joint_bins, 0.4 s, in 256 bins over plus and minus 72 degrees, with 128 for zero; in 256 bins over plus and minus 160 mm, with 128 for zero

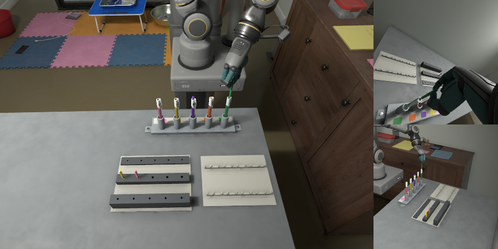R joints -90 -24 -47 129 -64 75 107, 383 81 188, 9 -6 -99, 76 -63 11, 0, tips 14 30 90, 16 45 92, 6 36 59. Torso joints 527. Base. Camera 839 -30 602, -62 -1 -79, 0 100 -2

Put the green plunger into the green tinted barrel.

129 129 127 130 127 126 129 0 128 128 128 128 128 128 128 128 128 128 128 128 128
